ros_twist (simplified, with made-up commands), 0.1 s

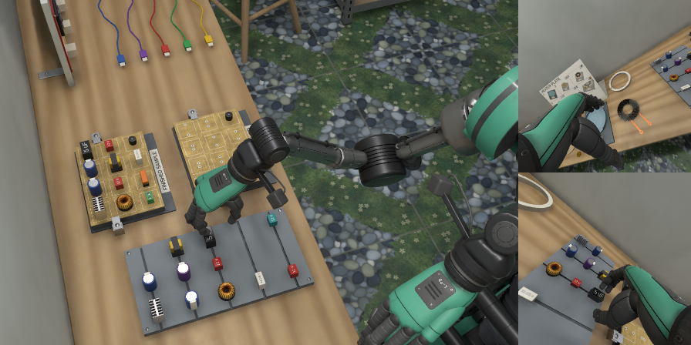R 590 -374 73, -1 -1 -100, 98 -19 -1, 38, tips 15 20 125, 23 73 126, 6 73 125, -10 40 66, -22 39 60. L 491 10 278, 0 0 -100, -100 0 0, 96, tips 15 12 123, 21 -106 124, 4 -106 125, -13 -107 122, -28 -104 102. Base. Camera 832 210 1104, -29 -51 -81, -87 49 1

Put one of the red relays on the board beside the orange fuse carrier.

right_twist: {linear: {x: 0.075, y: 0.129, z: -0.040}, angular: {x: 0.06, y: -0.01, z: 0.08}}
right_gripper: {position: 0.038}
right_thumb: {thumb_x: 0.000, thumb_y: 0.000, thumb_z: 0.000}
right_index: {index_x: 0.000, index_y: 0.000, index_z: 0.000}
right_middle: {middle_x: 0.000, middle_y: 0.000, middle_z: 0.000}
right_ring: {ring_x: 0.000, ring_y: 0.000, ring_z: 0.000}
right_little: {little_x: 0.000, little_y: 0.000, little_z: 0.000}
left_twist: {linear: {x: 0.000, y: 0.000, z: 0.000}, angular: {x: 0.00, y: 0.00, z: 0.00}}
left_gripper: {position: 0.096}
left_thumb: {thumb_x: 0.000, thumb_y: 0.000, thumb_z: 0.000}
left_index: {index_x: 0.000, index_y: 0.000, index_z: 0.000}
left_middle: {middle_x: 0.000, middle_y: 0.000, middle_z: 0.000}
left_ring: {ring_x: 0.000, ring_y: 0.000, ring_z: 0.000}
left_little: {little_x: 0.000, little_y: 0.000, little_z: 0.000}
cmd_vel: {linear: {x: 0.000, y: 0.000}, angular: {z: 0.00}}
